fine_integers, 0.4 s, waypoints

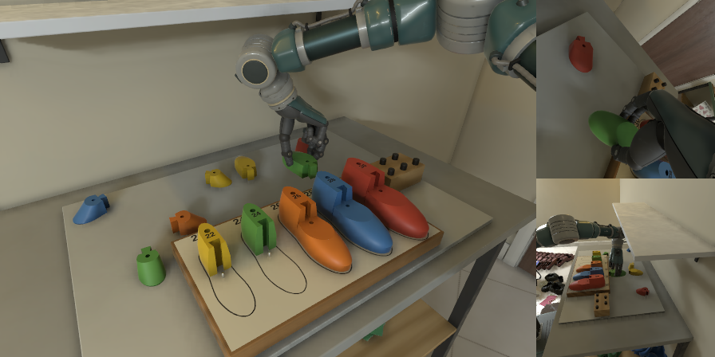R 574 -234 890, -15 13 -98, -21 -97 -9, 39, tips 15 19 124, 24 73 125, 5 73 125, -10 41 57, -22 41 52. Base. Camera 167 221 1226, 63 -56 -54, -67 -74 -1
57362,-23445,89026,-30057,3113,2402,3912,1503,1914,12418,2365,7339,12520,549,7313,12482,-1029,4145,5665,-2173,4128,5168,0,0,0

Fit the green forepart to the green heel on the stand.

56319,-20626,91380,-30639,-3427,2741,2460,1737,4943,11511,2189,5664,12125,561,5786,11971,-1038,4255,5607,-2152,4176,5113,-10,2,0
